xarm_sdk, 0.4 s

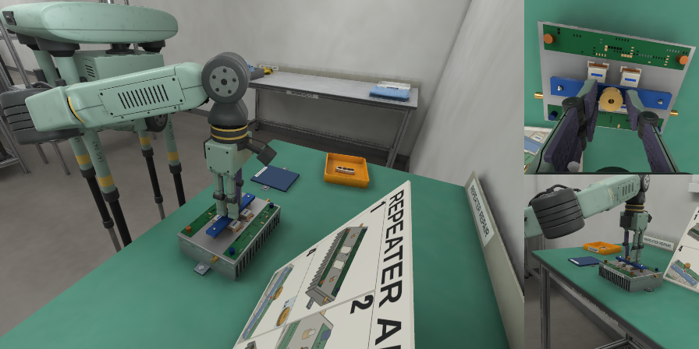R 723 -84 94, 0 0 -100, -32 95 0, 32. Base. Camera 1020 -356 410, -54 66 -52, 76 64 3
arm.set_servo_cartesian([723.4, -83.7, 94.4, 180.0, 0.1, -161.1])
arm.set_gripper_position(225)
base.move(0.0, 0.0, 0.0)

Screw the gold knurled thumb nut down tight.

arm.set_servo_cartesian([723.7, -83.9, 93.5, 179.9, 0.0, -107.7])
base.move(0.0, -0.1, 0.0)
